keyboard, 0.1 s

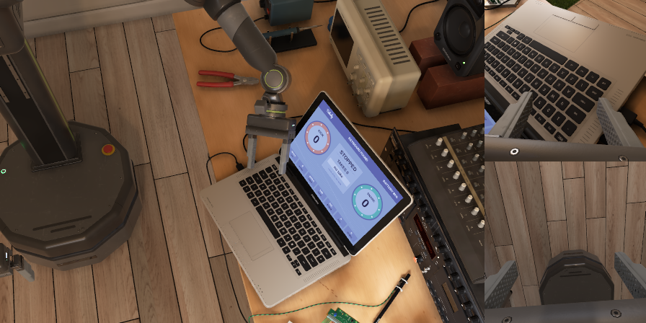R -457 963 294, 0 100 0, -97 0 -25, 110. L 71 1069 614, -10 63 -77, -88 31 36, 73. Camera 1124, 1 86 51, 100 -1 0

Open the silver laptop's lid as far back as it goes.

L> f2
